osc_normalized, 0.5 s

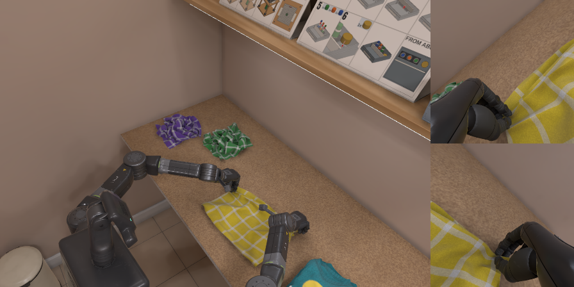R 740 -160 22, 13 1 -99, 99 9 13, 0, tips 17 44 122, 21 59 125, 4 58 125, -12 54 122, -28 56 109. L 689 160 20, 13 0 -99, -99 0 -13, 0, tips 15 -37 124, 23 -48 125, 4 -46 125, -13 -47 122, -27 -49 109. Base. Camera -4 -640 1239, 45 60 -66, 79 -61 -2

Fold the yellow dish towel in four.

[0.025, -0.003, -0.004, -0.003, 0.077, 0.002, 0.67, -0.008, -0.131, 0.037, 0.003, 0.073, 0.015, 0.001, 0.045, 0.010, 0.000, 0.052, 0.000, 0.000, 0.058, 0.000, 0.042, 0.002, -0.005, -0.007, 0.080, 0.000, 0.81, -0.007, 0.110, 0.035, 0.003, -0.136, 0.020, -0.003, -0.093, 0.010, 0.000, -0.067, -0.001, 0.001, -0.066, -0.001, 0.000, 0.000, 0.000]
